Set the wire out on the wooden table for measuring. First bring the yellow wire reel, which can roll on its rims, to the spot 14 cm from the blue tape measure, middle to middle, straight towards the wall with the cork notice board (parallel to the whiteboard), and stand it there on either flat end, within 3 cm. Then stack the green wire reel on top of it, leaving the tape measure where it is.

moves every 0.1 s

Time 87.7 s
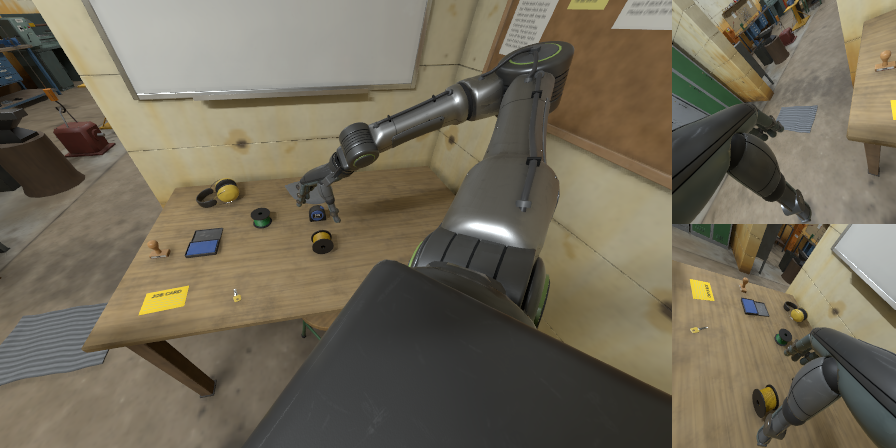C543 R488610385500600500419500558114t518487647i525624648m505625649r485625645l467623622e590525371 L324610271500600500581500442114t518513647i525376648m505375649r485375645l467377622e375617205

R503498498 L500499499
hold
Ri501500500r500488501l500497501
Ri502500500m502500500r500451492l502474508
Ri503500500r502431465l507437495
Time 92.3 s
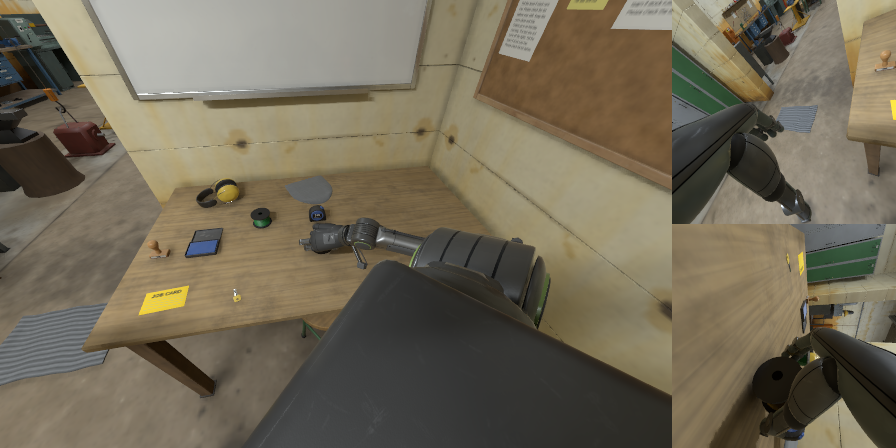C543 R488660399488570571401500483101t518497648i528616649m507616649r488548579l475546571e599620339 L324610271500600500582500442114t518513647i525376648m505375649r485375645l467377622e375617205

hold
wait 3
R501497498
hold
hold
hold
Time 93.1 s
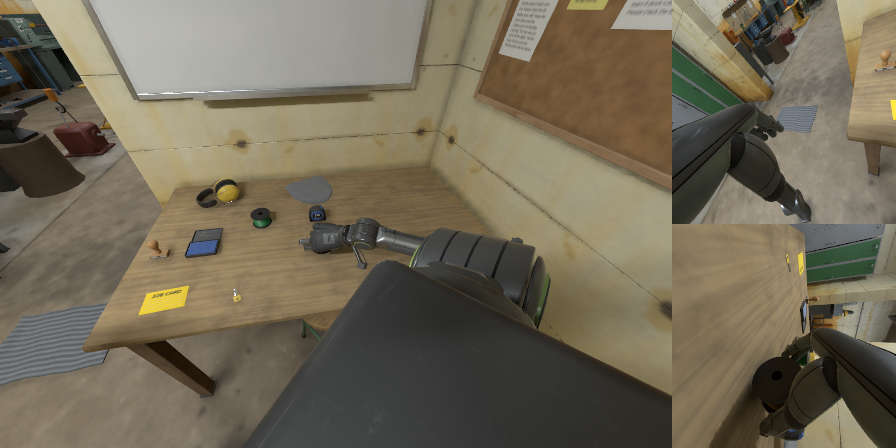C543 R488660399488570571401500483101t518496648i528616649m507616649r488548579l475546571e600619339 L324610271500600500582500442114t518513647i525376648m505375649r485375645l467377622e375617205

hold
Rt500503500i500497500m500497500
Rt500506500i500494500m500493500
Rt500509500i500491500m500490500
Rt500510500i500490500m500490500
Rt500510500i500490500m500490500
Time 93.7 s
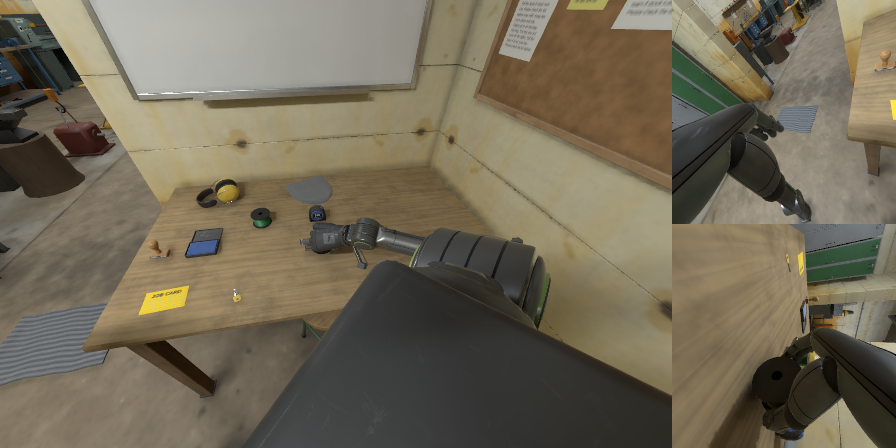C543 R488660399488570571401500483078t518507648i528604649m507604649r488548579l475546571e600619339 L324610271500600500582500442114t518513647i525376648m505375649r485375645l467377622e375617205

Rt500510500i500490500m500490500
Rt500510500i500490500m500489500
Rt500509500i500489500m500489500
Rt500497500i500499500m501500500
Rt500506499i500498499m500498499r500500499l500500499
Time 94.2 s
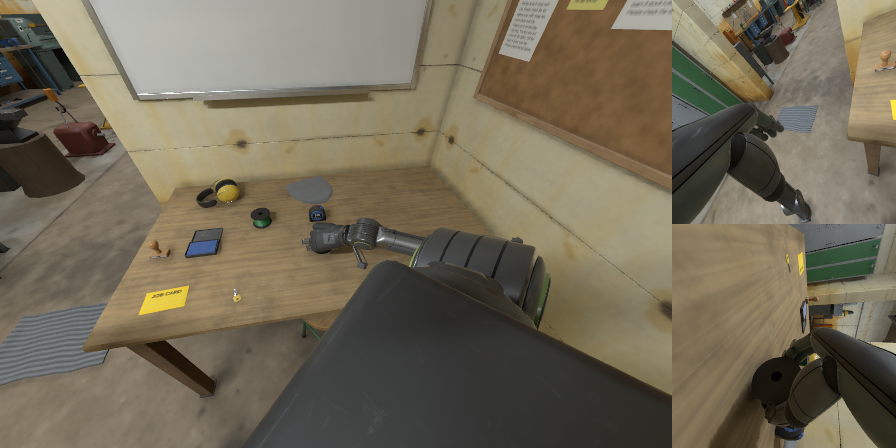C543 R488660399488570571401500483063t518513648i528594649m507594649r488548579l475546571e600619339 L324610271500600500582500442114t518513647i525376648m505375649r485375645l467377622e375617205

Rt501516498i499495499m500495498r500500496l500500497
Rt501523497i499491499m500491498l501500497
R500497498m500491498r500500496l501501497
R500493498t501523497i499488499m500488498r500500497l501501497
R500488499498501501500r500500497l501501497
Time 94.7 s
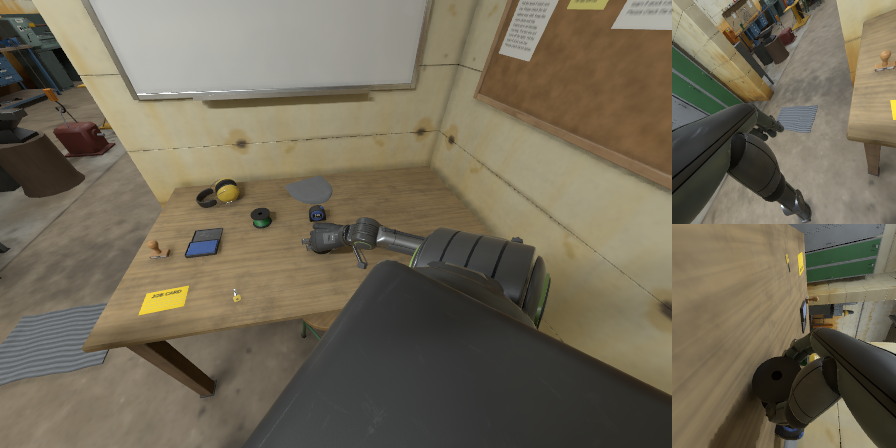C543 R488659399488570571401500483059t518516648i528593649m508593649r488548573l475547566e600619339 L324610271500600500582500442114t518513647i525376648m505375649r485375645l467377622e375617205

R500481500495503503500r500501497l500500497
R501476502490506505500r500501497l500500497
R502471505485509507500r500501497
R505468510482511508500t501523496r499501497l500501498
R508466516481512509500
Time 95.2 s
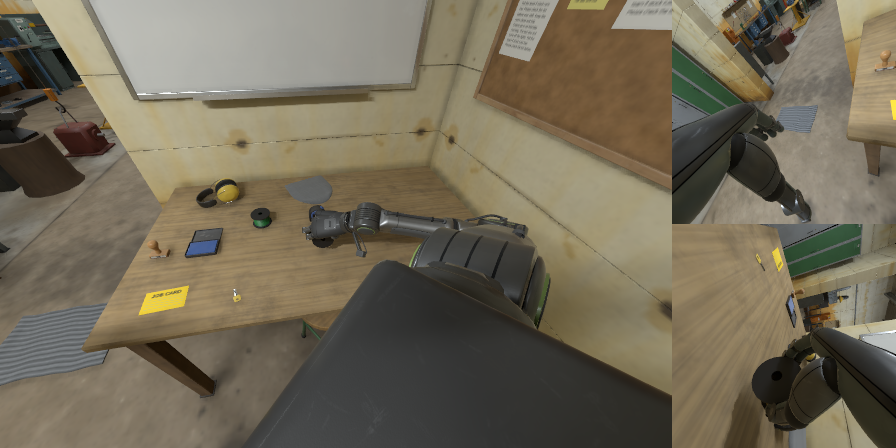C543 R489650401488580559401490494059t518516648i528593649m508593649r488549568l475548562e602606349 L324610271500600500582500442114t518513647i525376648m505375649r485375645l467377622e375617205

R512467522480513509500
R515469527480513509500r500502499l500501499
R517473531480513509500
R518478535480513509500
R519483536481513509500
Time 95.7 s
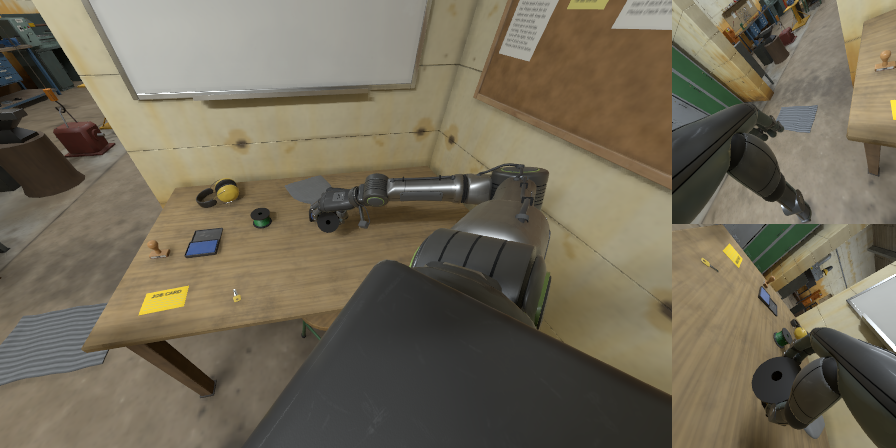C543 R495641412486592536404479516059t518516648i528593649m508593649r488551567l474549561e606577361 L324610271500600500582500442114t518513647i525376648m505375649r485375645l467377622e375617205

R519487536482512508500
R518490535483512508500
R518493534484511508500
R518496533484511508500
R519499534484512508500
